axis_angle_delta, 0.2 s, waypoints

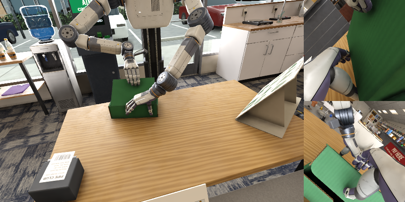R 397 -92 149, 36 9 -93, 91 21 37, 62, tips 15 7 124, 21 85 125, 4 85 125, -12 85 122, -28 88 109. L 536 -76 49, -1 -21 -98, 2 98 -21, 96, tips 15 12 123, 21 -105 124, 4 -106 125, -13 -107 122, -28 -103 103. Base. Camera 1212 26 528, -85 -4 -53, -1 100 -7

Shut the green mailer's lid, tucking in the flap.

right position: 0.1 -0.1 -0.1; rotation: -0.23 -0.97 -0.03 0.2; gripper: 6.0; thumb: -0.2 0.2 0.0; index: 0.0 0.1 0.0; middle: 0.0 0.0 0.0; ring: 0.0 0.0 0.0; little: 0.0 0.0 0.0
left position: -0.1 0.0 0.0; rotation: -0.05 -0.35 -0.93 0.3; thumb: 0.0 0.0 0.0; index: 0.2 0.0 0.0; middle: 0.0 0.0 -0.1; ring: 0.0 0.0 0.0; little: 0.0 -0.2 -0.1
base: 0.0 0.0 0.0
